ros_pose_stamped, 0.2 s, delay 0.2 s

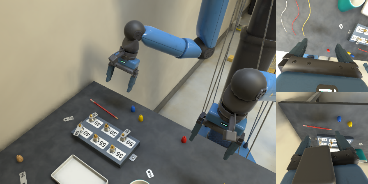R 333 -481 979, 26 -19 -95, 4 98 -19, 86. L 518 -92 1027, 14 -16 -98, -12 -98 15, 94. Camera 968 -121 1602, -67 -29 -68, -40 92 0
right_pose: {position: {x: 0.3334, y: -0.4809, z: 0.9789}, orientation: {x: 0.008, y: 0.986, z: -0.096, w: 0.133}}
right_gripper: {position: 0.0857}
left_pose: {position: {x: 0.5178, y: -0.0922, z: 1.0272}, orientation: {x: 0.993, y: -0.054, z: 0.072, w: 0.079}}
left_gripper: {position: 0.0940}

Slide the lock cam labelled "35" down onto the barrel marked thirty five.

right_pose: {position: {x: 0.3888, y: -0.5029, z: 0.9585}, orientation: {x: 0.111, y: 0.989, z: -0.059, w: 0.073}}
right_gripper: {position: 0.0363}
left_pose: {position: {x: 0.5184, y: -0.0926, z: 1.0268}, orientation: {x: 0.993, y: -0.054, z: 0.072, w: 0.079}}
